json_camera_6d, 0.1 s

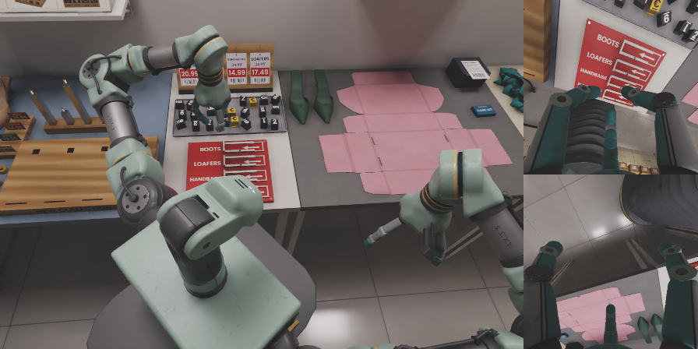R 313 132 723, -4 56 83, -70 -61 38, 142, tips 0 -82 147, 71 41 147, -71 41 147. L -132 -152 928, -4 56 83, 58 -66 48, 36, tips 0 26 146, 22 -13 146, -22 -13 146. Base. Camera 915, 4 -56 -83
{"right": {"position": [0.313, 0.132, 0.723], "rotation": [-0.714, 0.562, -0.417, -0.699, -0.606, 0.380], "gripper": 0.142, "thumb": [0.000, -0.082, 0.147], "index": [0.071, 0.041, 0.147], "middle": [-0.071, 0.041, 0.147]}, "left": {"position": [-0.132, -0.152, 0.928], "rotation": [-0.816, -0.495, 0.298, 0.577, -0.665, 0.475], "gripper": 0.036, "thumb": [0.000, 0.026, 0.146], "index": [0.022, -0.013, 0.146], "middle": [-0.022, -0.013, 0.146]}, "base": [0.000, 0.000, 0.000]}

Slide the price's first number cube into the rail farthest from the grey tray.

{"right": {"position": [0.314, 0.132, 0.724], "rotation": [-0.714, 0.562, -0.417, -0.699, -0.606, 0.379], "gripper": 0.142, "thumb": [0.000, -0.082, 0.147], "index": [0.071, 0.041, 0.147], "middle": [-0.071, 0.041, 0.147]}, "left": {"position": [-0.131, -0.152, 0.928], "rotation": [-0.816, -0.495, 0.298, 0.577, -0.665, 0.475], "gripper": 0.036, "thumb": [0.000, 0.026, 0.146], "index": [0.022, -0.013, 0.146], "middle": [-0.023, -0.013, 0.146]}, "base": [-0.009, 0.025, -0.103]}
